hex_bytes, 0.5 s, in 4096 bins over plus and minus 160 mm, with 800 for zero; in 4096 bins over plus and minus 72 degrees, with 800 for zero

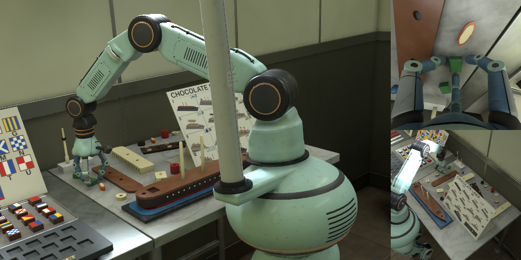R -383 589 1408, -1 100 0, -85 -1 -52, 45, tips 0 -31 147, 27 15 146, -27 15 146. Base. Camera 1430, -2 30 95, 100 6 0

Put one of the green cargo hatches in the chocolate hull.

800800800800800800CBB8008647F77C57E380483B7E3804800800800
